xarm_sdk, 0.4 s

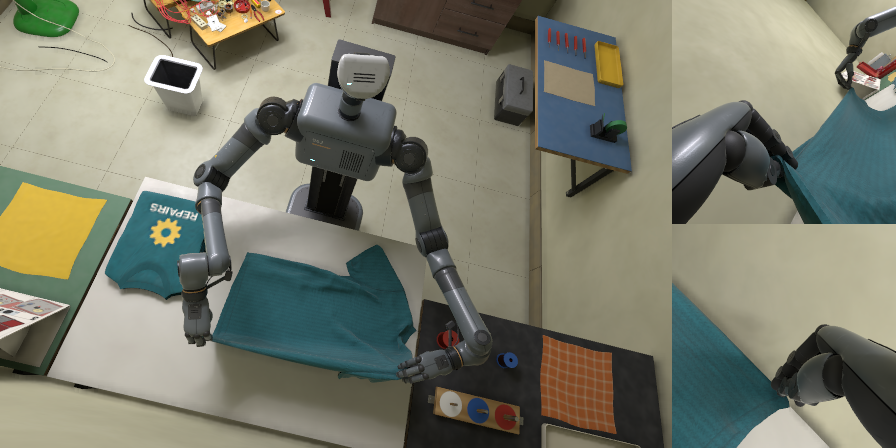R 741 -218 179, 31 11 -94, 89 30 33, 0, tips 14 49 122, 24 50 124, 6 54 128, -13 48 121. L 689 353 182, 38 -59 -71, -37 61 -70, 0, tips 7 -47 120, 23 -43 122, 6 -58 129, -13 -47 121. Base. Camera 793 24 1324, -40 3 -92, -24 96 13
right.set_servo_cartesian([741.1, -217.6, 179.1, 160.6, -0.1, 108.7])
right.set_gripper_position(0)
right.move_thumb(13.8, 48.7, 122.4)
right.move_index(23.7, 50.0, 124.3)
right.move_middle(5.6, 54.2, 128.2)
right.move_ring(-12.6, 48.0, 121.3)
left.set_servo_cartesian([689.5, 353.5, 182.0, -135.2, 0.8, -148.2])
left.set_gripper_position(0)
left.move_thumb(7.3, -47.1, 120.4)
left.move_index(23.2, -43.4, 122.3)
left.move_middle(5.6, -58.4, 128.6)
left.move_ring(-12.6, -47.4, 121.4)
base.move(0.0, 0.0, 0.0)

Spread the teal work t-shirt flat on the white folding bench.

right.set_servo_cartesian([736.6, -212.4, 161.7, 162.3, -0.2, 108.1])
right.set_gripper_position(1)
right.move_thumb(23.2, 85.2, 99.6)
right.move_index(21.8, 27.5, 111.8)
right.move_middle(5.6, 34.6, 117.0)
right.move_ring(-12.7, 48.4, 121.3)
left.set_servo_cartesian([669.7, 356.6, 155.3, -136.8, 0.7, -148.2])
left.move_thumb(22.4, -81.0, 100.2)
left.move_index(21.7, -24.3, 110.9)
left.move_middle(5.6, -37.9, 117.4)
left.move_ring(-12.1, -47.4, 121.4)
base.move(-0.2, 0.0, 0.0)
